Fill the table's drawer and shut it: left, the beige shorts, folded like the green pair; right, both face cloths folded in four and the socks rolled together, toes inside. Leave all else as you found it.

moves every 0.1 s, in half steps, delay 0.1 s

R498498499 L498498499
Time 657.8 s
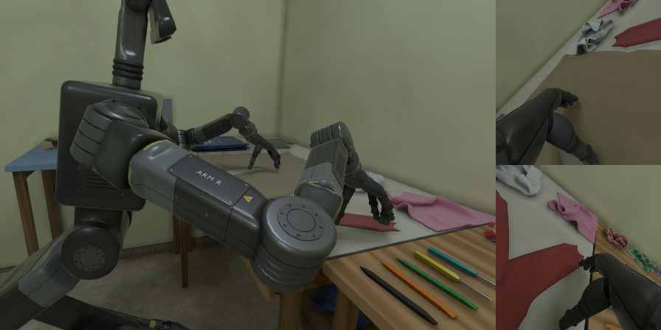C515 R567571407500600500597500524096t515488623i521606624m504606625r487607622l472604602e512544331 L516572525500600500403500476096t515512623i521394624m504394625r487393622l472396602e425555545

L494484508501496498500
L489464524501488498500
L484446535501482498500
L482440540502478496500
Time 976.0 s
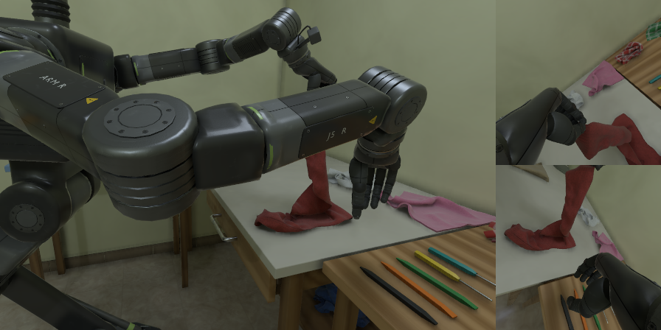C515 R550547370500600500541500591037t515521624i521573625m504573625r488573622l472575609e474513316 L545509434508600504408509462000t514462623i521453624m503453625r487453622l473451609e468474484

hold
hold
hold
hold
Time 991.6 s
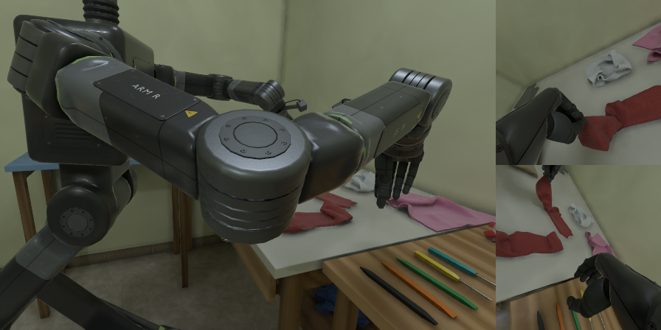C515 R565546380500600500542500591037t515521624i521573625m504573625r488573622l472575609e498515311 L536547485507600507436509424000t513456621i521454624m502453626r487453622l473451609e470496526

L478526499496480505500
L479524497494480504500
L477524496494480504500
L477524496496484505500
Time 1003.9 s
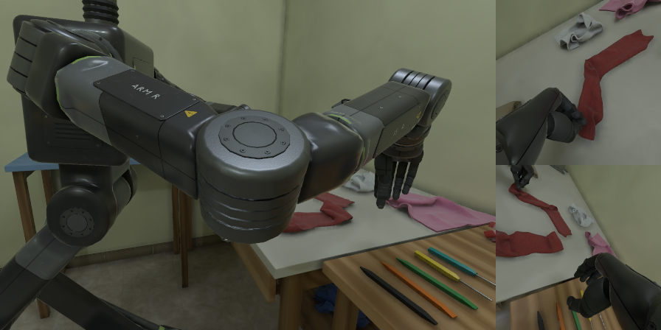C515 R565546380500600500542500591037t515521624i521573625m504573625r488573622l472575609e498515311 L512572484494598479419483444000t512454621i521455624m502450627r487453622l473451609e439516539

L488516492528506491500
L490516493526506490500
L494510495519504493500
hold
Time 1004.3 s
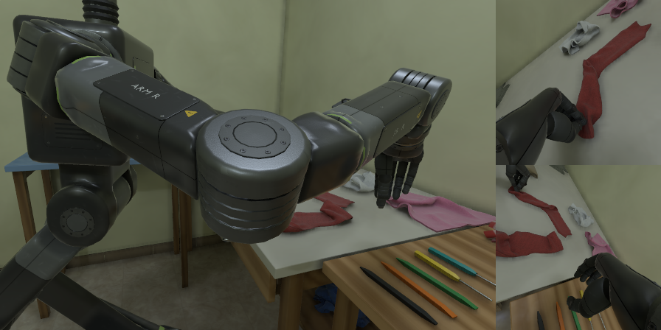C515 R565546380500600500542500591037t515521624i521573625m504573625r488573622l472575609e498515311 L510575484500600499416499446000t512454621i521455624m502450627r487453622l473451609e442520536

hold
hold
L497496501t506484492i498511495m503508495r500497500l499497500
L497494501t504501500i500495501m501494499r499486502l496488502
L498494499500498500500t502523504i500475503m501481500r499476502l498474501
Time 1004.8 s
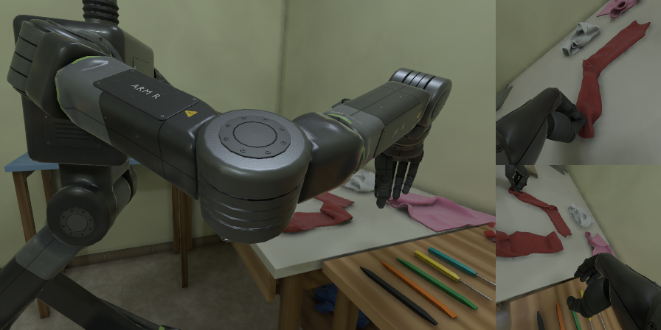C515 R565546380500600500542500591037t515521624i521573625m504573625r488573622l472575609e498515311 L510575484500600500416500446000t513454621i522455624m503449627r487451622l472449609e443521535

L498494499t502529504i500473501m501479499r500478500l501477500
L498492499t502529503i500478501m501484499r501487498l502485499
L498490499t500514500i499487499m501488499r501492498l502492499
L498490499t500505500i499494499r500494499l501495499
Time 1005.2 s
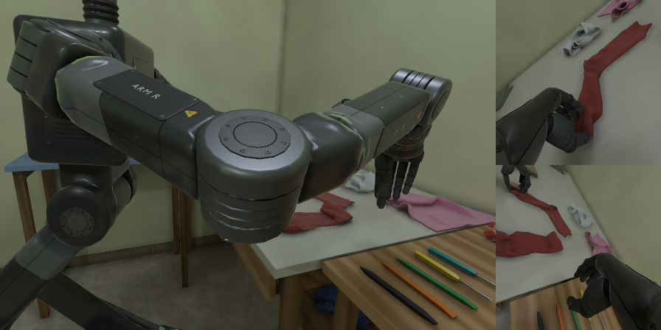C515 R565546380500600500542500591037t515521624i521573625m504573625r488573622l472575609e498515311 L510574484500600500416500446040t515482625i522427626m504427626r487427622l471424610e443521535

L498488499500502500500m500496500
L500486500500510500500r500498500
L500484500500520500500
L501482498500526500500
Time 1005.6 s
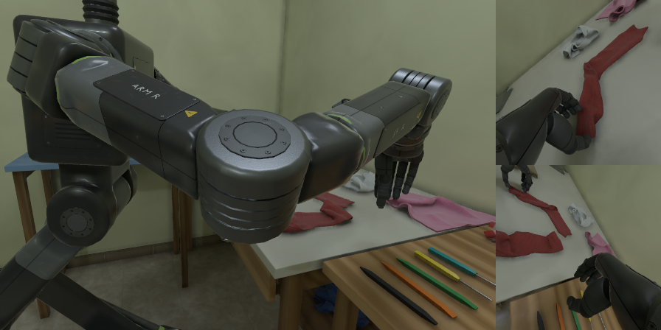C515 R565546380500600500542500591037t515521624i521573625m504573625r488573622l472575609e498515311 L510572484500600500414500450048t515485624i521422625m504422625r487422622l472420609e443520536

L503480499500528500500
L504476500500526500500
L506474501500526500500
L507472499500526500500
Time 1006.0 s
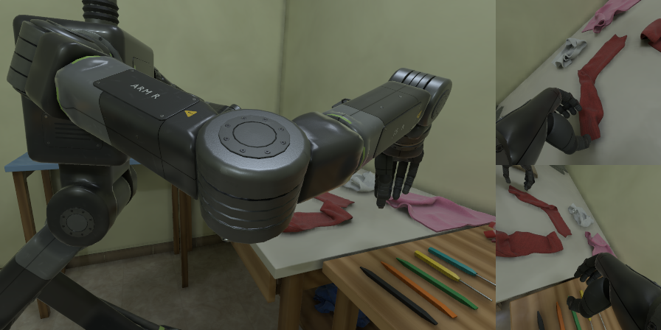C515 R565546380500600500542500591037t515521624i521573625m504573625r488573622l472575609e498515311 L511568484500600500406500467048t515485624i521422625m504422625r487422622l472420609e439516538

L507470499500526500500
L509466500498526499500
L511464500498526499500
L511464500500526500500
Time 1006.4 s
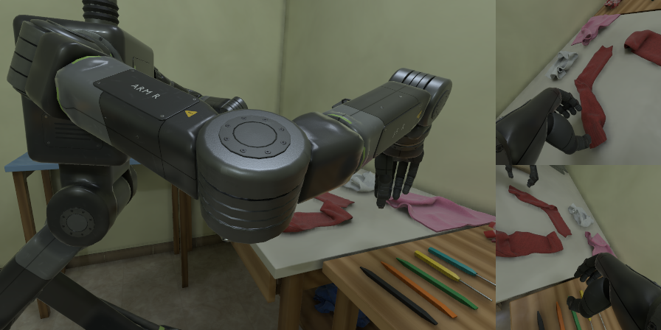C515 R565546380500600500542500591037t515521624i521573625m504573625r488573622l472575609e498515311 L513562484500600500401500486048t515485624i521422625m504422625r487422622l472420609e437511540

L510464498500526500500
L507474499
L501488498500506500500
L498498499
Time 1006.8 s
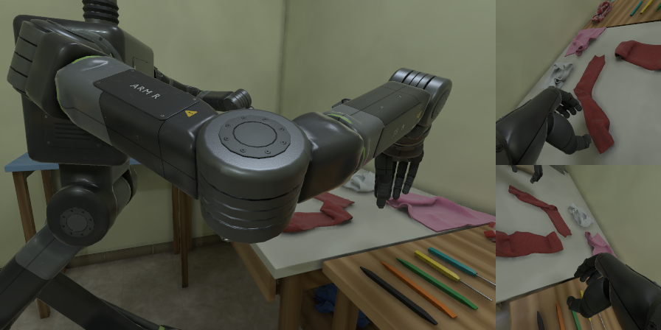C515 R565546380500600500542500591037t515521624i521573625m504573625r488573622l472575609e498515311 L515556484500600500400500500048t515485624i521422625m504422625r487422622l472420609e436508541

hold
L498500499500502500500t500497500i500502500m500503500r500503500l500502500
L502500495500514500500t500491500i500508500m500509500r500508500l500508500
L506500492500526500500t500496500i500501500m500501500r500505500l500506500e499490502
L509500491500534500500t501486497i500506499m500503499r500505500l500505500
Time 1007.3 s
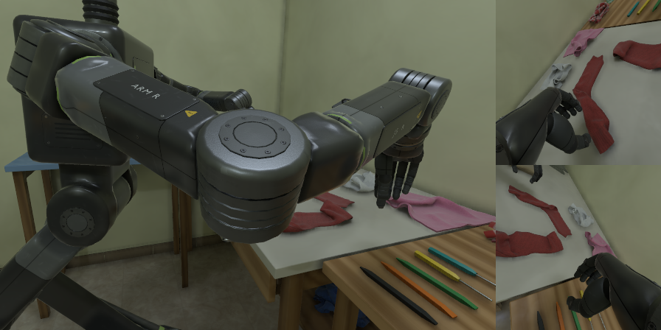C515 R565546380500600500542500591037t515521624i521573625m504573625r488573622l472575609e498515311 L516557484499600500400499504041t515481625i521425625m504426626r487426622l472423609e436508541

L510502492500536500500t500497500i500504500m500505500r500503500
L509506491500536500500t500498500m500505500r500504500l500503500
L509506491500536500500t499501501i500503500m500504500r500502500
L507506490500536500500t500490498i500505499m500502499
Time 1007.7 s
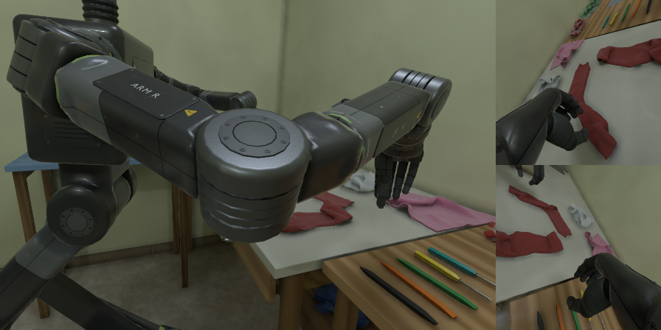C515 R565546380500600500542500591037t515521624i521573625m504573625r488573622l472575609e498515311 L518558482499600501404499529029t515474624i521431625m504431625r487431622l472428609e436506542

L506508492500538500500t499500500i500501500m500501500
L505510494500536500500t500495499i500503500m500502500
L505512494500536500500t500505501i500499500m500500501
L504512491502536501500t500503501i500499500
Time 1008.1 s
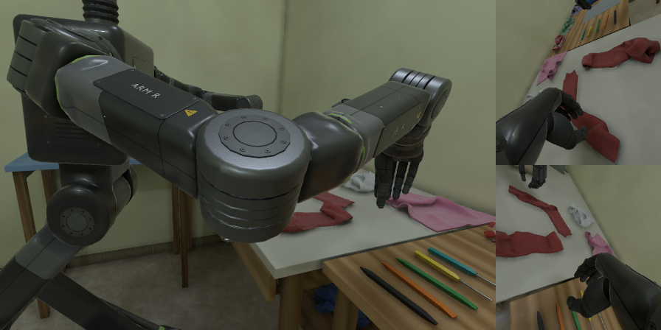C515 R565546380500600500542500591037t515521624i521573625m504573625r488573622l472575609e498515311 L520560481499600501415498553022t515471623i521434625m504433625r487432622l472430609e438507541

L504512491502536501500m500499500
L503514493500536500500
L502514495500536500500
L501514494500536500500
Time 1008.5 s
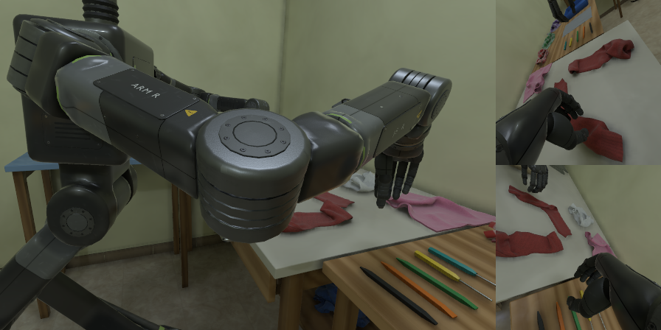C515 R565546380500600500542500591037t515521624i521573625m504573625r488573622l472575609e498515311 L521563479499600502432498573026t515474624i521433625m504433625r487432622l472430609e442509539

L501514494502536501500
L501518494502536501500
L501520494500536500500e525510487
L498524495500534500500
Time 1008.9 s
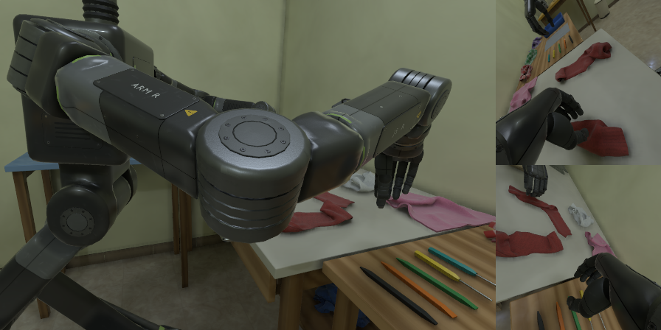C515 R565546380500600500542500591037t515521624i521573625m504573625r488573622l472575609e498515311 L521567478499600503453497588026t515474624i521433625m504433625r487432622l472430609e446512537

L498526495500534500500
L498526495500536500500
L499524497500534500500
L498520499500522500500
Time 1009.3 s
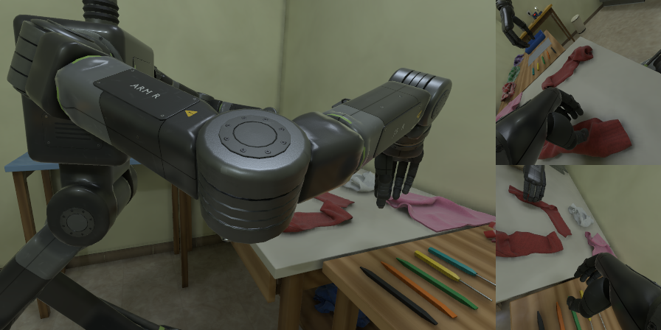C515 R565546380500600500542500591037t515521624i521573625m504573625r488573622l472575609e498515311 L521572477499600503477497597026t515474624i521433625m504433625r487432622l472430609e451515534

L498516499
L498514499
L500510500
hold
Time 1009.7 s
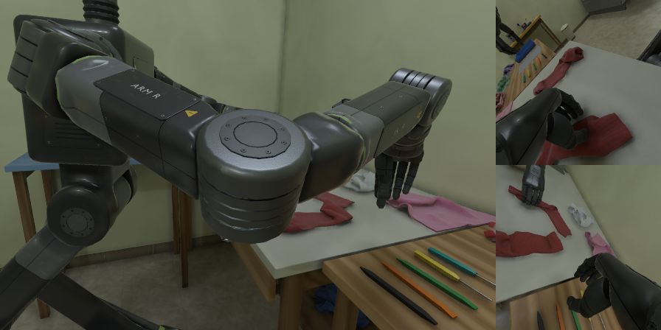C515 R565546380500600500542500591037t515521624i521573625m504573625r488573622l472575609e498515311 L521576477499600503486497599026t515474624i521433625m504433625r487432622l472430609e453517533

L498500499
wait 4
L498500499
L498502499
L498502499
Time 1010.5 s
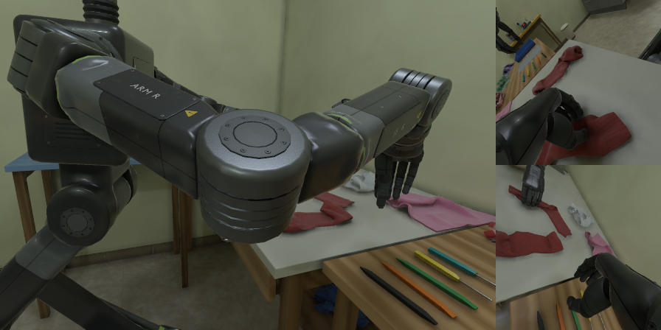C515 R565546380500600500542500591037t515521624i521573625m504573625r488573622l472575609e498515311 L522577477499600503486497599026t515474624i521433625m504433625r487432622l472430609e453517532

L498502499
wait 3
Lt500495500i500503501m500505500r500505500l500505500
hold
Lt500495500i500504500m500505500r500505500l500506500
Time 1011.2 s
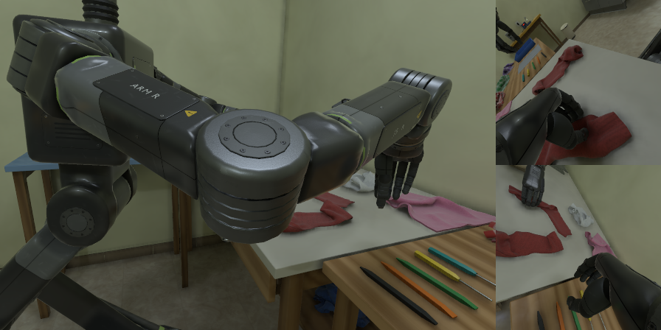C515 R565546380500600500542500591037t515521624i521573625m504573625r488573622l472575609e498515311 L522577477499600503486497599022t515472625i521434626m504435625r487435622l472432609e453517532

Lt500495500i500507500m500505500r500505500l500506500
Lt500495500m500505500r500505500l500506500
L498502505t500495500i500506500m500505500r500505500l501506500
L497504507t500495500i500507499m500505500r500505500l501506500
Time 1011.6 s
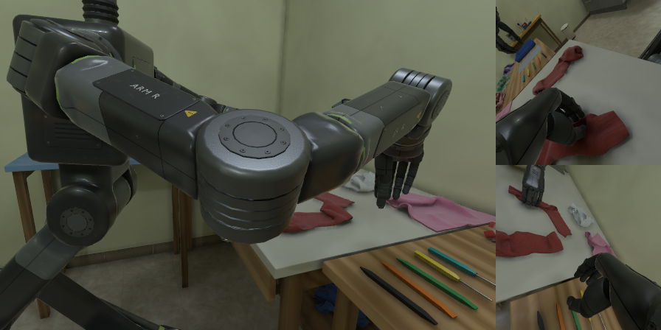C515 R565546380500600500542500591037t515521624i521573625m504573625r488573622l472575609e498515311 L522577477499600502486498599011t515466625i521440626m504441625r487441622l472440609e453518532

L497502507t500495500i500507499m500505500r500505500l500506500
L497502507t500495500i500506500m500505500r500505500l500506500
L497502507t500495500i500506500m500505500r500505500l500506500
L497504507t500494500i500507499m500506500r500506500
